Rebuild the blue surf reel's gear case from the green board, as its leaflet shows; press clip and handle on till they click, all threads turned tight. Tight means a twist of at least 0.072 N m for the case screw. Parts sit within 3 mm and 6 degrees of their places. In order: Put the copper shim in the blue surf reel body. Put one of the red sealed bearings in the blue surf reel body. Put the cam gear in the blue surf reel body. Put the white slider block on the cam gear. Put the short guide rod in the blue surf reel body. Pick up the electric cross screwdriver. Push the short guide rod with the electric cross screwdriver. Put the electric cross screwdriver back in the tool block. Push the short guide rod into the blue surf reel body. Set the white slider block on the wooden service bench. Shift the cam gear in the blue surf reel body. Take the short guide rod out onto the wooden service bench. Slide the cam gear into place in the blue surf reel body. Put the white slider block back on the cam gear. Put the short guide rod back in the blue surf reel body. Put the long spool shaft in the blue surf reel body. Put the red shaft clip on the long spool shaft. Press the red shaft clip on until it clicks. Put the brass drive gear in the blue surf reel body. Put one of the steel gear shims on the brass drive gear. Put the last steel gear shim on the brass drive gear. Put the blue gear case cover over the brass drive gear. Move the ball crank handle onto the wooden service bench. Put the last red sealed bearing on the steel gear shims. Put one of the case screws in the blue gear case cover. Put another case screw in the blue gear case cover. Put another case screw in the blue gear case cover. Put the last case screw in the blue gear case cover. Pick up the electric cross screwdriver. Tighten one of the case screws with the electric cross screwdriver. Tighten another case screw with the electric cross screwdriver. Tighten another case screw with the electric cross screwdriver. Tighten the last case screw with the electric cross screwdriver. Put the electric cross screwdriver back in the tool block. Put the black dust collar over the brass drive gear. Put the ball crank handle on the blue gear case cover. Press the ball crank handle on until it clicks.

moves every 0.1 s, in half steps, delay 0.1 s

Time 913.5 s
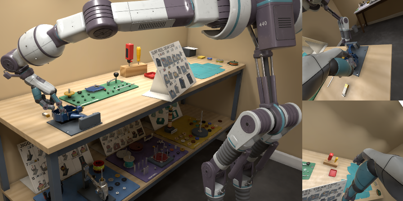C521 R540503693500600500456500590119t521486652i530630654m506630655e645497718 L386632541497600499400497491000t545404617i540364649m508450580e455527517

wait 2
L498500502
hold
L498500502
L496500503
hold
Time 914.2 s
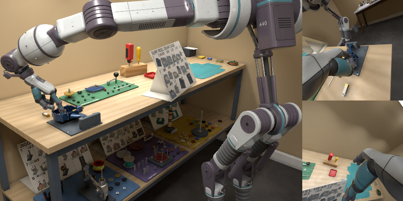C521 R540503693500600500456500590119t521486652i530630654m506630655e645497718 L386632542497600499400497491000t545404617i540364649m508450580e455528517

hold
hold
hold
hold
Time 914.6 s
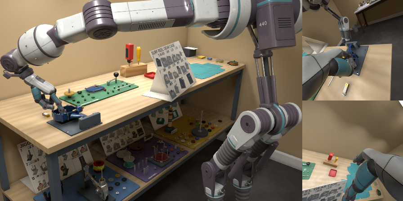C521 R540503693500600500456500590119t521486652i530630654m506630655e645497718 L385632542497600499400497491000t545404617i540364649m508450580e454528518

hold
L502500500
L502500498
L504498497
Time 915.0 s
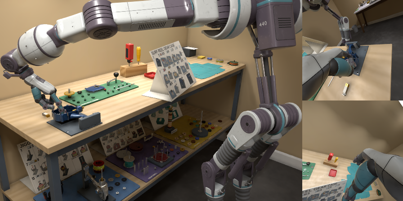C521 R540503693500600500456500590119t521486652i530630654m506630655e645497718 L385632542497600499400497491000t545404617i540364649m508450580e454528518

L504496497
L502494500
L502492502
L505492503
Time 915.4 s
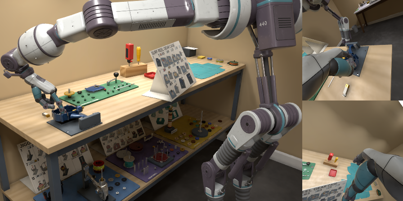C521 R540503693500600500456500590119t521486652i530630654m506630655e645497718 L386631542497600499400496491000t545404617i540364649m508450580e455527516

L505492505
L506494509
L506494511
L507496513
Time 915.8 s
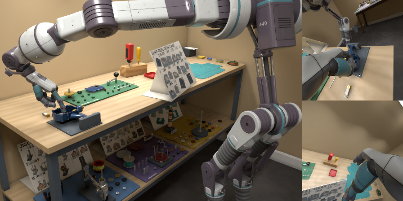C521 R540503693500600500456500590119t521486652i530630654m506630655e645497718 L387629543496600499400496491000t545404617i540364649m508450580e455526515

L507496515
L507498515
L505500513
L504500509
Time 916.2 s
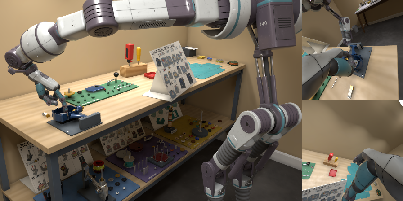C521 R540503693500600500456500590119t521486652i530630654m506630655e645497718 L389629546496600499400496491000t545404617i540364649m508450580e456525514

L503500507
hold
hold
hold
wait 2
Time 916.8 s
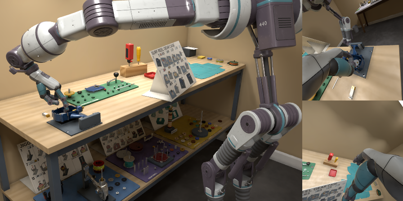C521 R540503693500600500456500590119t521486652i530630654m506630655e645497718 L389629547497600499400497491000t545404617i540364649m508450580e456525514

L497500496
L497500493
L495502487
L495502483
L493504483
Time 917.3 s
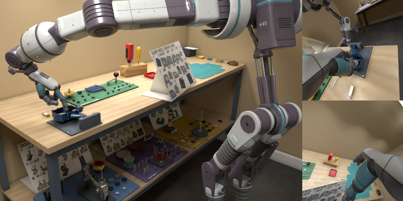C521 R540503693500600500456500590119t521486652i530630654m506630655e645497718 L389629546497600499400497491000t545404617i540364649m508450580e456526514

L493506483
L493508487
L494508491
L495508493
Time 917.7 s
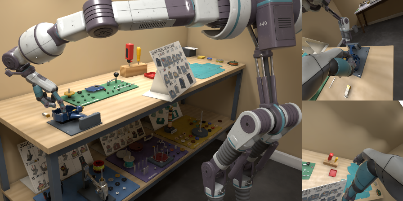C521 R540503693500600500456500590119t521486652i530630654m506630655e645497718 L387630542497600499400497491000t545404617i540364649m508450580e455526515

L497506496
L498506498
L498504498
L498502500
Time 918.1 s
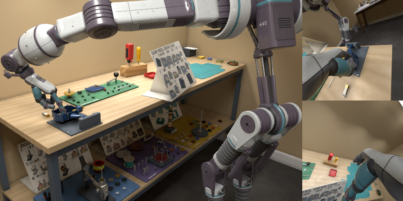C521 R540503693500600500456500590119t521486652i530630654m506630655e645497718 L386631541497600499400497491000t545404617i540364649m508450580e455527516

hold
L498500500
L496500501
L496502503
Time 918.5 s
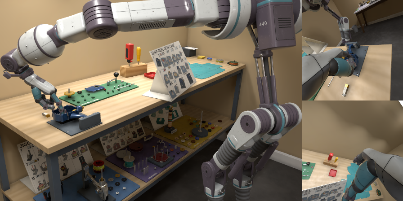C521 R540503693500600500456500590119t521486652i530630654m506630655e645497718 L386632541497600499400497491000t545404617i540364649m508450580e455528517

L499502504
L498500502
L498498502
L498500502
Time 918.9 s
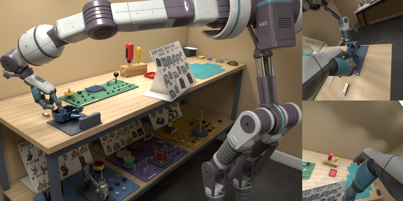C521 R540503693500600500456500590119t521486652i530630654m506630655e645497718 L385632542497600499400497491000t545404617i540364649m508450580e454528518

hold
hold
hold
hold
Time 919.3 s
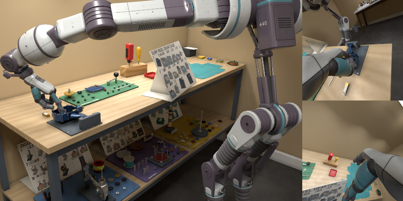C521 R540503693500600500456500590119t521486652i530630654m506630655e645497718 L385632542497600499400497491000t545404617i540364649m508450580e454528518

L502500498
L504500497
L504498497
L502494498
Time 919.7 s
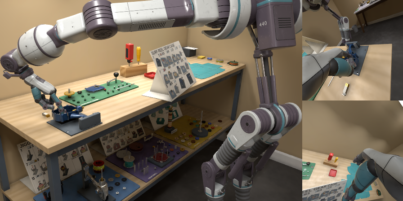C521 R540503693500600500456500590119t521486652i530630654m506630655e645497718 L385632542497600499400496491000t545404617i540364649m508450580e454528518

L502492500
L504492501
L505492503
L505492505
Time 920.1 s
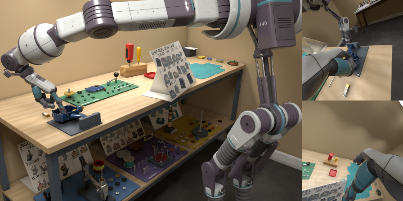C521 R540503693500600500456500590119t521486652i530630654m506630655e645497718 L386630542496600499400496491000t545404617i540364649m508450580e455527516

L506492509
L506492511
L507492513
L507494515
